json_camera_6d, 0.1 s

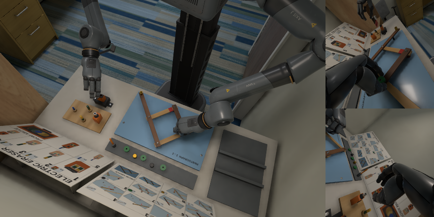R -278 -67 830, -20 80 56, 26 60 -76, 30, tips 17 23 123, 26 70 124, 6 70 124, -13 40 67. L 96 94 879, -2 47 88, 100 2 1, 20, tips 18 -27 124, 25 -64 125, 6 -63 124, -14 -43 56. Base. Camera 1696, 3 -47 -88
{"right": {"position": [-0.278, -0.067, 0.830], "rotation": [0.944, 0.006, 0.330, 0.261, 0.597, -0.758], "gripper": 0.030, "thumb": [0.017, 0.023, 0.123], "index": [0.026, 0.070, 0.124], "middle": [0.006, 0.070, 0.124], "ring": [-0.013, 0.040, 0.067]}, "left": {"position": [0.096, 0.094, 0.879], "rotation": [0.013, -0.884, 0.468, 1.000, 0.019, 0.009], "gripper": 0.020, "thumb": [0.018, -0.027, 0.124], "index": [0.025, -0.064, 0.125], "middle": [0.006, -0.063, 0.124], "ring": [-0.014, -0.043, 0.056]}, "base": [0.000, 0.000, 0.000]}

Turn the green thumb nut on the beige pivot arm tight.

{"right": {"position": [-0.277, -0.068, 0.830], "rotation": [0.944, 0.007, 0.330, 0.261, 0.597, -0.758], "gripper": 0.031, "thumb": [0.017, 0.023, 0.123], "index": [0.026, 0.070, 0.124], "middle": [0.006, 0.071, 0.124], "ring": [-0.013, 0.040, 0.067]}, "left": {"position": [0.095, 0.092, 0.877], "rotation": [-0.161, -0.874, 0.458, 0.987, -0.134, 0.090], "gripper": 0.029, "thumb": [0.018, -0.022, 0.123], "index": [0.026, -0.071, 0.125], "middle": [0.006, -0.069, 0.124], "ring": [-0.014, -0.042, 0.058]}, "base": [0.000, 0.000, 0.000]}
